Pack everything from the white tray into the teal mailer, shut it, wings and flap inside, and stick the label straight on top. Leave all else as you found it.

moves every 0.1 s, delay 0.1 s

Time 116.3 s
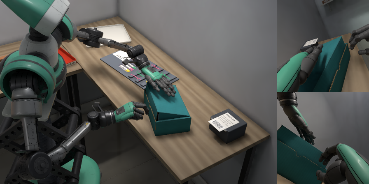C537 R509757538577558524556419515021t515530624i524567625m507566625r490540565l479539559e409735452 L514756580505596472419520555028t556396574i527356597m504350606r482355597l460378585e438728672

R507500474500498500500e496480486 L472505504506501498500m500496495
R504501488i500502500 L483517503505503498500
R502500496 L491522503505503497500l500500501
R500500500 L495524502505504496500
L496524502505504496500
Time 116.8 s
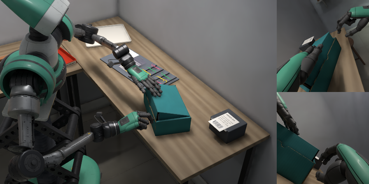C537 R512756529577558527556419516026t515527624i524567625m507567625r490540566l479539559e408730448 L504761582510598481422520559029t556396574i527356596m504348604r482355597l460377585e433728676

L498522503505504497500i500500501
L500518503505503497500m501499497
L501515502504503497500m501499497l500500499
L500513502504503498500m501499497
L500509502m501499497
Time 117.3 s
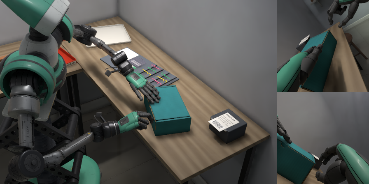C537 R511757529577558527556419516026t515527624i524567625m507567625r490540566l479539559e408730448 L503770583516598487427520565029t556396574i527356597m503347603r482355597l460378586e431730676

Li500500499m502500498
Lm502503502
Lm503501498
R501499499500500501500 L500500500m503503500l500500501
R503497493499498502500 L501489500i500500501m503500497
